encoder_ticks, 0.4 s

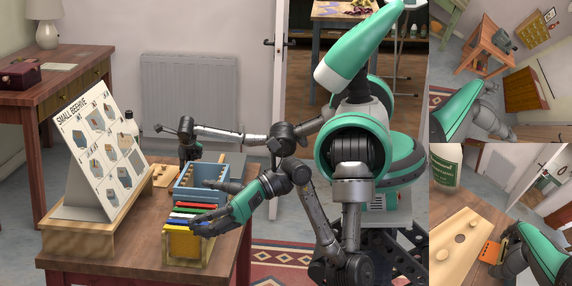R joints 61 7 -21 51 -18 -99 94, 664 -295 44, 10 -1 -100, 5 -100 1, 44, tips 15 6 125, 15 87 126, 6 44 74, -10 40 66, -21 39 59. L joints 1 24 65 143 37 -88 108, 356 538 334, 98 -5 -17, 2 -92 39, 96, tips 15 12 123, 21 -106 124, 4 -106 125, -13 -107 122, -28 -104 102. Torso joints 222. Base. Camera -2 1733 952, 25 -90 -36, -96 -26 0
2744,2127,1810,2629,1845,922,3115,44,15,6,125,15,87,126,6,44,74,-10,40,66,-21,39,59,2055,2326,2791,3680,2464,1049,3271,96,15,12,123,21,-106,124,4,-106,125,-13,-107,122,-28,-104,102,222,0,0,2048

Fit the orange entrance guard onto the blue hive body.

2730,2127,1811,2629,1849,939,3112,44,15,6,124,15,87,126,6,44,74,-10,40,66,-21,39,60,2055,2326,2791,3680,2464,1049,3271,96,15,12,123,21,-106,124,4,-106,125,-13,-107,122,-28,-104,102,222,0,0,2048
